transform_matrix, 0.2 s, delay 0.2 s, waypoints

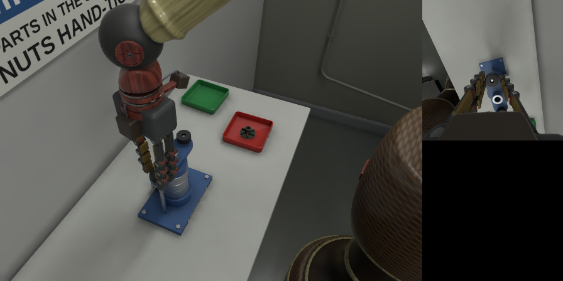R 535 434 172, 0 0 -100, 100 -4 0, 38. Camera 229 692 670, 39 -56 -73, -82 -57 0
matrix: 0.040 0.999 0.001 0.535 0.999 -0.040 0.005 0.434 0.005 0.001 -1.000 0.172; gripper: 0.038

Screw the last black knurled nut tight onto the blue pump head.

matrix: 0.042 0.999 0.001 0.536 0.999 -0.042 0.005 0.434 0.005 0.001 -1.000 0.173; gripper: 0.022
